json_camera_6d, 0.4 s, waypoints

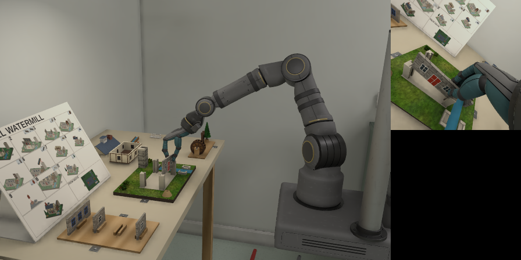R -83 97 1306, -7 99 14, -97 -10 24, 0, tips 11 33 105, 20 45 105, 5 45 105. Base. Camera 566, 1 -95 -30
{"arm": {"position": [-0.083, 0.097, 1.306], "rotation": [-0.251, 0.118, -0.961, -0.965, -0.102, 0.240], "gripper": 0.000, "thumb": [0.011, 0.033, 0.105], "index": [0.020, 0.045, 0.105], "middle": [0.005, 0.045, 0.105]}, "base": [0.000, 0.000, 0.000]}

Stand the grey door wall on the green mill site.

{"arm": {"position": [-0.083, 0.121, 1.311], "rotation": [-0.252, 0.137, -0.958, -0.966, -0.100, 0.240], "gripper": 0.000, "thumb": [0.014, 0.045, 0.101], "index": [0.018, 0.039, 0.103], "middle": [0.005, 0.040, 0.102]}, "base": [0.000, 0.000, 0.000]}
